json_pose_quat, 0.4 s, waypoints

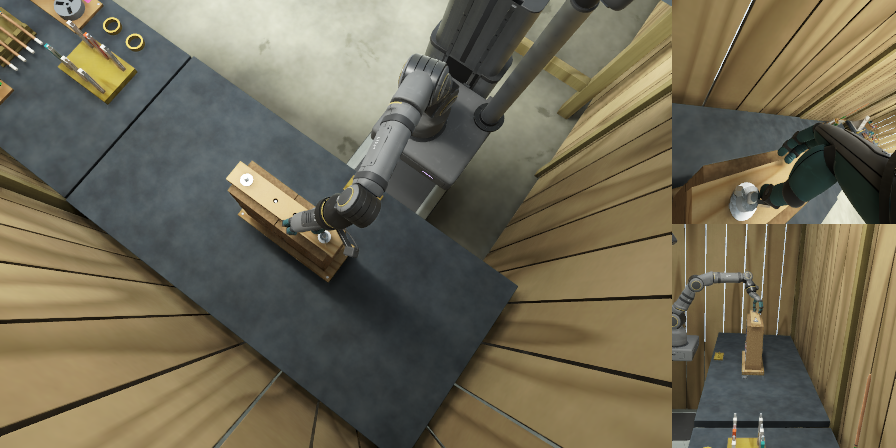R 560 -27 331, 0 0 -100, 58 -81 0, 41, tips 13 13 104, 18 67 106, 3 66 106. Base. Camera 662 126 1296, -16 -11 -98, -60 80 0
{"arm": {"position": [0.560, -0.027, 0.331], "rotation": [0.001, -0.952, -0.307, 0.000], "gripper": 0.041, "thumb": [0.013, 0.013, 0.104], "index": [0.018, 0.067, 0.106], "middle": [0.003, 0.066, 0.106]}, "base": [0.000, 0.000, 0.000]}

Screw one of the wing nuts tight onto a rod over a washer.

{"arm": {"position": [0.554, -0.025, 0.330], "rotation": [0.000, -0.950, -0.311, 0.000], "gripper": 0.052, "thumb": [-0.001, 0.001, 0.102], "middle": [0.003, 0.067, 0.105]}}
